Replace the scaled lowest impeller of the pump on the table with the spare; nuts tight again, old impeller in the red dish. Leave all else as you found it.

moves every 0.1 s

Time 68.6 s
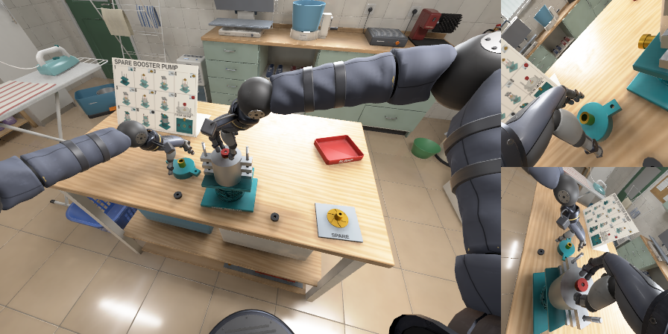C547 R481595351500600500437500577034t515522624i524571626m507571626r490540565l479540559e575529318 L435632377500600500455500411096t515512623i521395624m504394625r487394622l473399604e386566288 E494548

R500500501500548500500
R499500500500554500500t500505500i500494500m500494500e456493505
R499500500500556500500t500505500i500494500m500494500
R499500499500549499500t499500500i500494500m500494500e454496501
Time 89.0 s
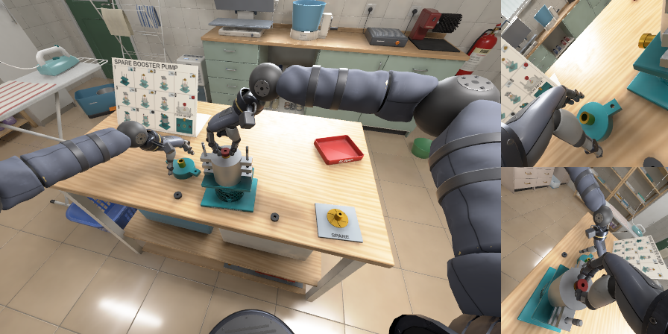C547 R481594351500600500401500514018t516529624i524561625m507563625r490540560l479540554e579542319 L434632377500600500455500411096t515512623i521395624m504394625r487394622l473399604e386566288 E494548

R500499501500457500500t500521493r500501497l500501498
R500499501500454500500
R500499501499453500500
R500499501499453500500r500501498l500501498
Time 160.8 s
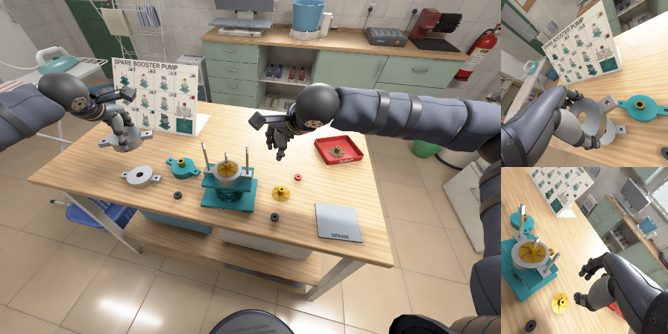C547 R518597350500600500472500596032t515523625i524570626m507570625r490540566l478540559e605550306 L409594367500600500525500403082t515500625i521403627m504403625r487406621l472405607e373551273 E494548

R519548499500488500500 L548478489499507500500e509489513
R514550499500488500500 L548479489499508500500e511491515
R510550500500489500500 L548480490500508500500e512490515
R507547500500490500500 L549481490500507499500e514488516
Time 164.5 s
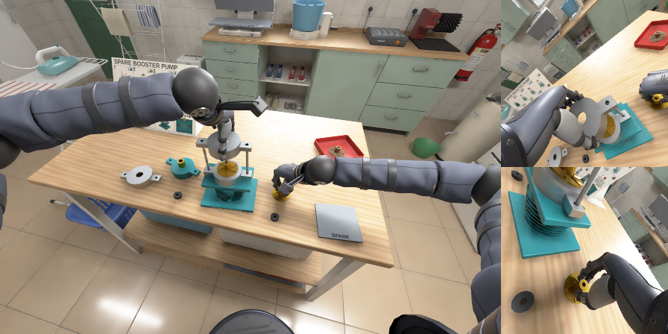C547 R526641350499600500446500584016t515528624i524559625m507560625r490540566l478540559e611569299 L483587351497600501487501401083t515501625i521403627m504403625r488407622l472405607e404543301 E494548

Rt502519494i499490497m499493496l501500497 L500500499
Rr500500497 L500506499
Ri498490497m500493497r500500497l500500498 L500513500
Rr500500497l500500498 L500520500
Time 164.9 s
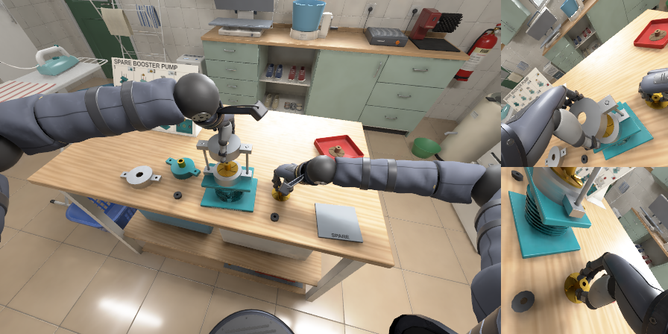C547 R526641350499600500446500584014t515530624i524559626m506559625r491540562l479540556e611570299 L483590351497600501487501401083t515501625i521403627m504403625r488407622l472405607e403545301 E494548

Ri497489496m500492497r500500497l500500498 L500525499
L500526499e501510501
Rt502518495r500500497l500501498 L500526500
L500522500
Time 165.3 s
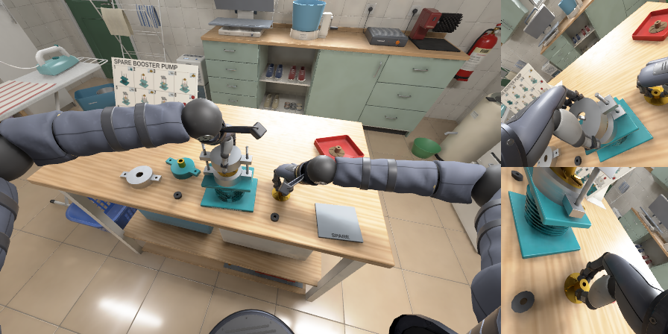C547 R526641350499600500446500584014t515530624i523558626m506559625r491540559l479540554e611569298 L483601351497600501487501401083t515501625i521403627m504403625r488407622l472405607e403550301 E494548

L500519499
Rt502519494r499501499l500501498 L500513499
L500511499t500477501i499509502m500511500r501502501
L500506499500499500500t500491501i500503501m500504500r500501500
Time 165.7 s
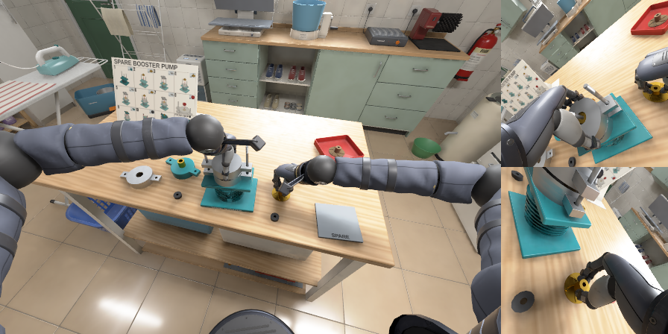C547 R526641350499600500446500584014t515530624i523558626m506559625r490540557l478541552e611569298 L483608351497600501488501401083t515501625i521403627m504403625r488407622l472405607e403555301 E494548

Rr500501499 Lt500501500i500499500m500499500r500499500l500499500
L500500500t500502500i500499500m500498500r500498500l500498499
Lt500503500i500498499m500497500r500497500l501499500
Rm499493497r500502499 Lt500503500m500496500r500496500l500496498
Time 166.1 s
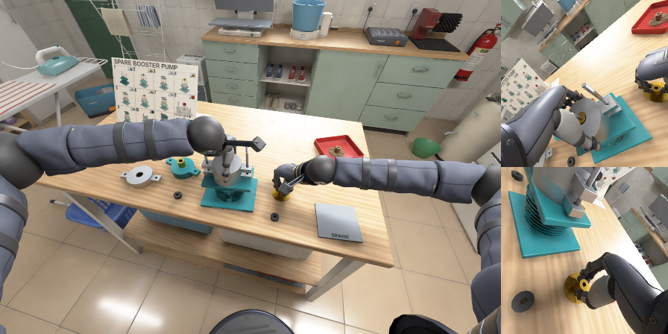C547 R526641350499600500446499584014t515530624i523558626m506559625r490541557l478541551e611569299 L483609351497600501488501401089t515505625i521401626m504401625r488405622l472403606e404555302 E494548

Lt500506499i500496499m500493500r500489500l500494497
Lt500505499i500495499r500491500l500491495
Lt500504499r500493499l500493496
Lt500503499i500498499l500496498
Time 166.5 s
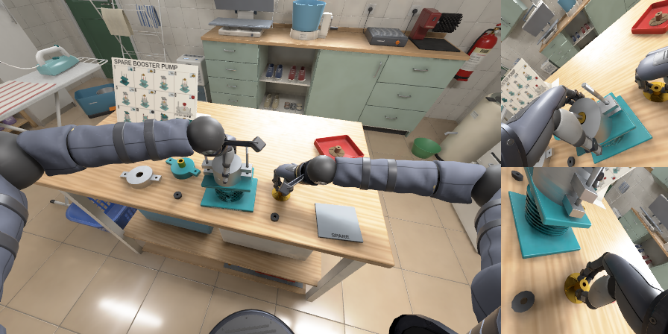C547 R526641350499600500446500584014t515530624i523558626m506559625r490543556l478542551e611569299 L483609351497600501488501401096t515510624i521396625m504394625r488394622l472395602e404555302 E494548

L500497500
L500490500
R500497500 L500479500500500499500
R500489500500501500500 L500467500499500498500e497482498
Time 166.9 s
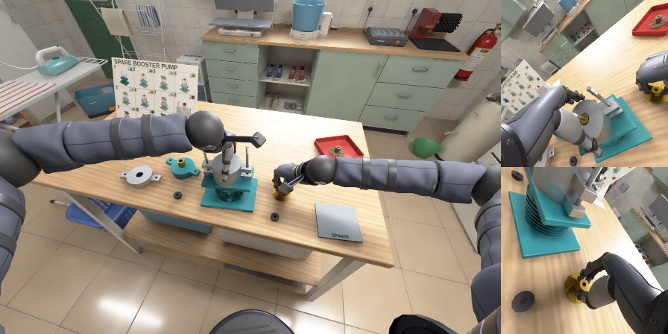C547 R526640350499600500446500584014t515530624i523558626m506559625r490543556l478542551e611569299 L483604351498600501488501401096t515512623i521399626m504394625r488393621l472396602e403553301 E494548

R500478499500503500500e502488501 L499461500499500498500e497478498
R499463499500506500500t503520494i498489496e502482502 L496466500
R498453500500509500500 L489478501500500499500
R495447500500510500500 L475491504
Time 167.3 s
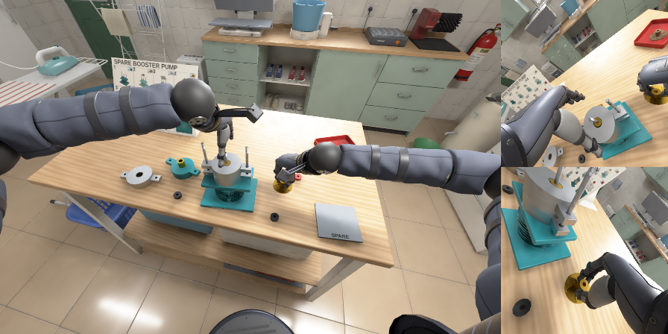C547 R526626350499600500454499589013t515530624i523558626m506559625r490543556l478542551e612563299 L481591351500600500489500401096t515512623i521399626m504394625r488393621l472396602e401546300 E494548

R493445500500511499500 L462501507
R490444500499511499500e489476512 L452510509
R487445500499511500500e486474514 L449515510
R484445500500511500500e481475516 L448518509
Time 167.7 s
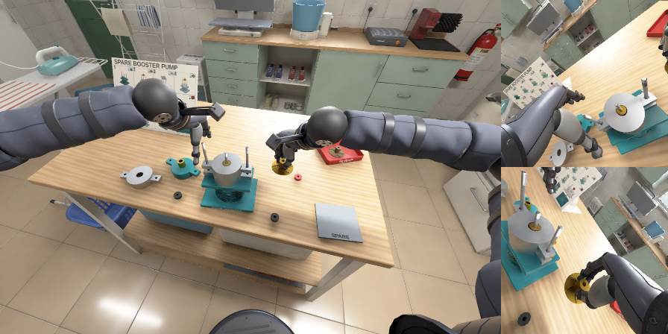C547 R522603350499600500469500595013t515530624i523558626m506559625r490543556l478542551e609554303 L462594355500600500488500401096t515512623i521399626m504394625r488393621l472396602e388549291 E494548

R481447500500511500500e475473518 L449520509
R476450500500511500500e470471519 L450522509
R471453501500511499500 L450523510
R464457501500511499500 L450524509
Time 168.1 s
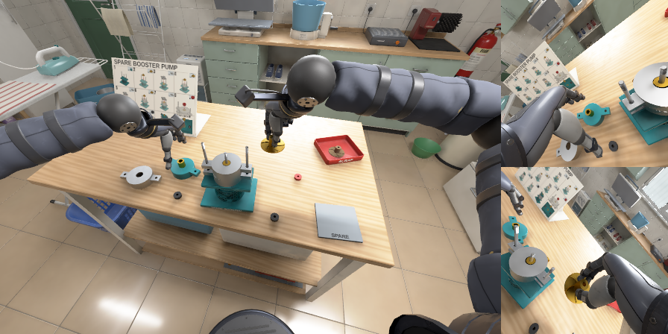C547 R512581351500600500486500599013t515530624i523558626m506559625r490543556l478542551e596542311 L440603359500600500488500401096t515512623i521399626m504394625r488393621l472396602e377554280 E494548

R458464500500511500500 L451525509500500500500
R452476500500511500500 L452525509e488505482
R451489500500510500500 L453527509
R455505500500510500500e449493510 L454527509
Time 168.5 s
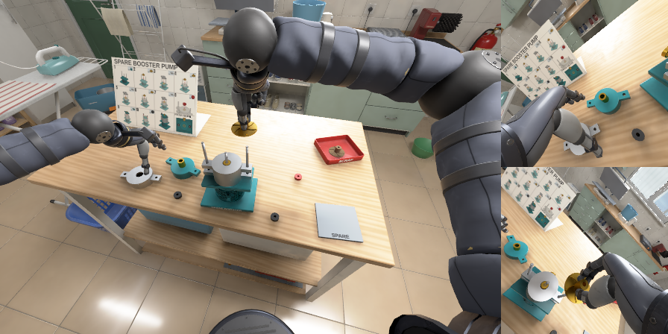C547 R493570351500600500502500600013t515530624i523558626m506559625r490543556l478542551e572533319 L419614363500600500488500401096t515512623i521399626m504394625r488393621l472396602e372557272 E494548

R464517501500509500500 L455530508
R478528501500507500500 L459531508
R491533500500504500500 L466530506
R499529500i498488495 L479524504
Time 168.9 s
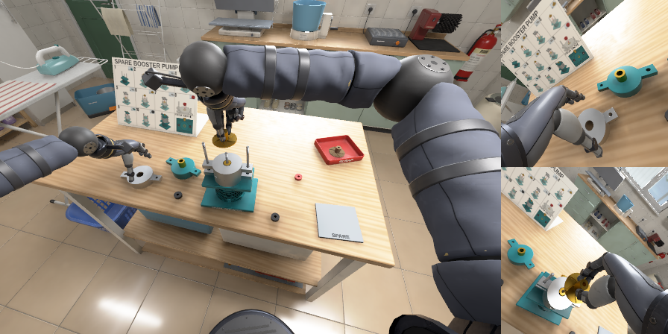C547 R482581351501600499513500599013t515530624i523558626m506559625r490543556l478542551e560537322 L401628367501600499488500401096t515512623i521399626m504394625r488393621l472396602e371562269 E494548

R501519500 L491517502
R501509499501500501500 L497507501
hold
hold
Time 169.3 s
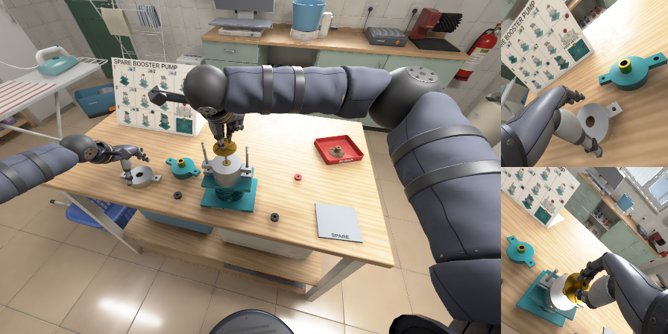C547 R481586351500600500513500599013t515530624i524558625m506559625r490543556l478542551e560540322 L398633367500600500488500401096t515512623i521399626m504394625r488393621l472396602e371564269 E494548

hold
L501500500
hold
hold
R500504500 L500504499500501500500
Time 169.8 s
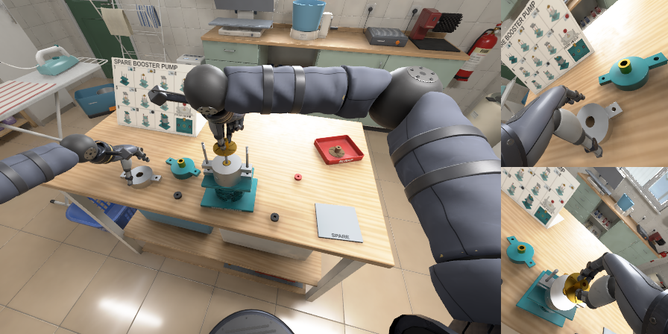C547 R481586351500600500513500599013t515530624i524558625m506559625r490543556l478542551e560540322 L398633367500600500488500401096t515512623i521399626m504394625r488393621l472396602e371564269 E494548

R500509501501500500500 L499509499500502500500
R500510501e501501500 L499514499
R500508500 L499517500t500494502i500501500m500504500r500505500l500503502
R501507499 L500515499t500493502i500502500m500505500r500506500l500504502
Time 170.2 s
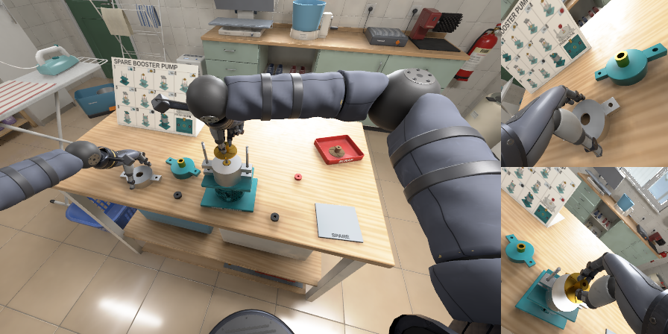C547 R481590351500600501513499599013t515530624i524558625m506559625r490543556l478542551e560541322 L398639367500600500486500401096t515509624i521401626m504396625r488396621l472397603e372566270 E494548

R501506499 L500510499t500493501r500506500
L500506499t500496500i500495499m500505500r500506500l500503501
R500500500 Lt500502499i500494498m500505500r500506500l500499500
Lt500503500m500505500r500506500
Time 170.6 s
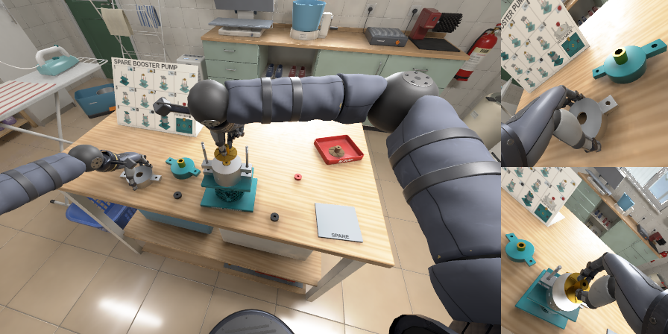C547 R482592351499600501513499599013t515530624i524558625m506559625r490543556l478542551e560542323 L398641367500600500486500401089t515505624i521400626m504402625r488403621l472400604e372568270 E494548

Lm500505500r500506500l500505503
Lm500505500r500506500l500501501
Lt500487502i500502500m500502500r500498500l500504502
Lt501473503i500508502m500505500
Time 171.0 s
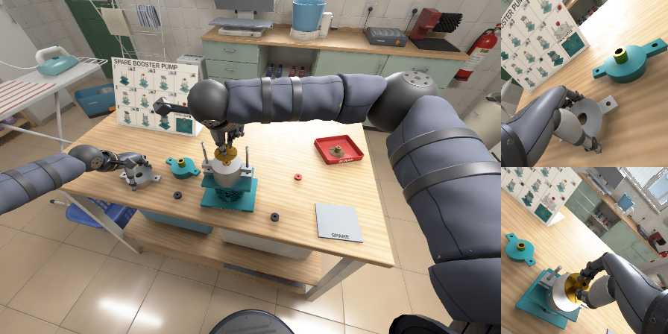C547 R482592351500600501513499599013t515530624i524558625m506559625r490543556l478542551e560542323 L398641367500600500486500401087t515506625i521402627m504405625r488407621l472403606e372568270 E494548

Lt501463501i499513502m500508500
Lt501468501i499513502m500510500
Lt500471500i499514502m500513500
R500501500 Lm500514500
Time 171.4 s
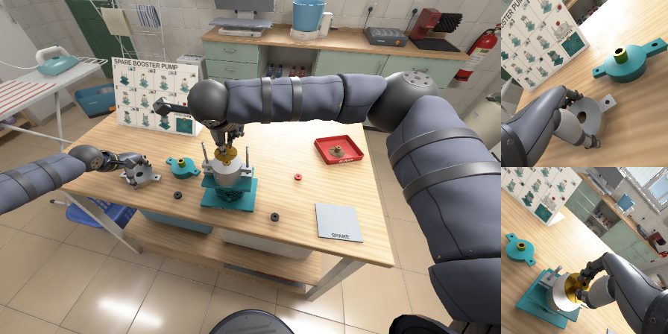C547 R482592351500600501513499599013t515530624i524558625m506559625r490543556l478542551e560542323 L398641367500600500487500401083t516500626i521403627m504403625r488405621l472404607e373568270 E494548

R500506500 Lr500501500
R500512500
R500516499
R500516499
